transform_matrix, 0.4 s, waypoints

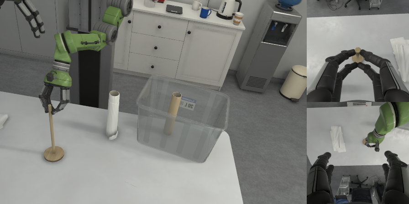R 635 -39 532, 0 0 -100, 0 100 0, 126, tips 18 -74 147, 18 74 147, -18 74 147, -18 -74 147. L 653 60 235, 54 -5 -84, -9 -100 0, 7, tips 18 11 147, 18 -12 147, -18 -6 146, -18 6 146. Camera 1392 401 908, -80 3 -60, -8 98 15
right matrix: -1.000 0.000 -0.001 0.635 0.000 1.000 0.000 -0.039 0.001 0.000 -1.000 0.532; gripper: 0.126; thumb: 0.018 -0.074 0.147; index: 0.018 0.074 0.147; middle: -0.018 0.074 0.147; ring: -0.018 -0.074 0.147
left matrix: 0.839 -0.089 0.536 0.653 -0.072 -0.996 -0.052 0.060 0.539 0.005 -0.842 0.235; gripper: 0.007; thumb: 0.018 0.011 0.147; index: 0.018 -0.012 0.147; middle: -0.018 -0.006 0.146; ring: -0.018 0.006 0.146

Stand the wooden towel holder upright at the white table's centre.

right matrix: -0.999 0.040 -0.002 0.639 0.040 0.999 -0.001 -0.061 0.002 -0.001 -1.000 0.532
left matrix: 0.842 -0.089 0.533 0.653 -0.073 -0.996 -0.050 0.060 0.535 0.003 -0.845 0.233; gripper: 0.000; thumb: 0.019 0.008 0.145; index: 0.018 -0.008 0.145; middle: -0.018 -0.004 0.144; ring: -0.018 0.004 0.144
